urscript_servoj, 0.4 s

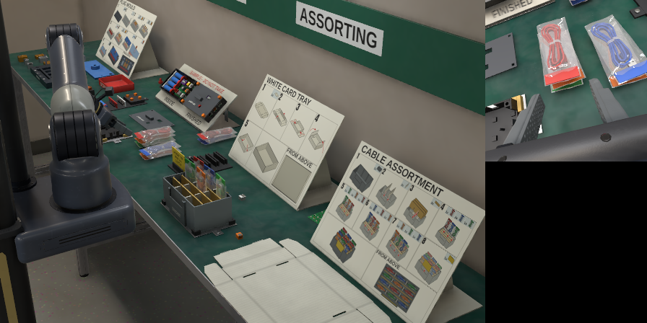R joints -74 73 57 -60 56 116, 381 550 78, 74 -4 -67, -5 -100 0, 58. Torso joints 581. Base. Camera -359 -1503 1000, 45 78 -44, 86 -51 0
servoj([-1.2969, 1.2825, 0.9867, -1.0529, 0.9810, 2.0231])
rq_move(120)
set_torso([0.581])
set_base([0.000, 0.000, 0.0000])

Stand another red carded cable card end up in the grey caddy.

servoj([-1.2785, 1.3109, 0.9512, -1.0552, 0.9729, 2.0061])
rq_move(101)
